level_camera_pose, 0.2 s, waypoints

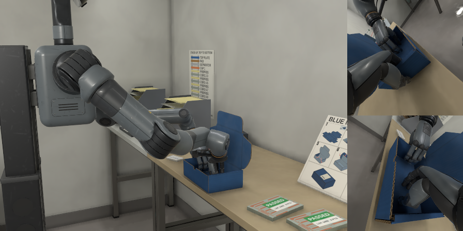R 158 524 1407, 8 100 3, 2 -3 100, 31, tips 17 23 123, 26 71 125, 6 70 124, -15 71 121. L 109 517 1565, 19 98 6, -38 2 92, 8, tips 17 -36 123, 25 -61 123, 6 -60 124, -14 -60 121. Base. Camera 1344, 0 18 98, 100 2 0
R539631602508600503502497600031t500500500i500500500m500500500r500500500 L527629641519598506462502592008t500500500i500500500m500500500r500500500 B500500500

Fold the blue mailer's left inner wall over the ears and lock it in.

R539635602507600505501495600015t502512498m500499501 L529629642530594512462500592000t501497499i500497500m500502499r500502499
